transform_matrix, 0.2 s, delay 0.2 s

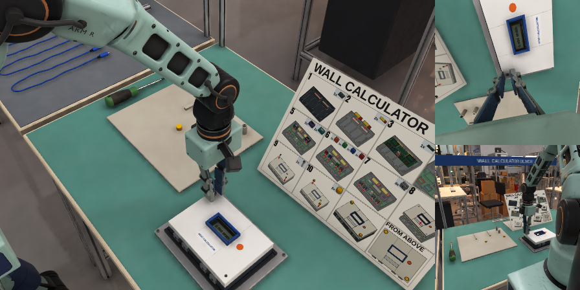R 486 -164 74, 0 0 -100, -100 -1 0, 17. Base. Camera 140 -582 790, 44 52 -73, 76 -65 0
matrix: 0.007 -1.000 -0.001 0.486 -1.000 -0.007 0.000 -0.164 0.000 0.001 -1.000 0.074; gripper: 0.017
base: 0.000 0.000 0.000

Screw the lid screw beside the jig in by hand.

matrix: 0.225 -0.974 0.002 0.486 -0.974 -0.225 0.004 -0.165 -0.003 -0.003 -1.000 0.073; gripper: 0.000
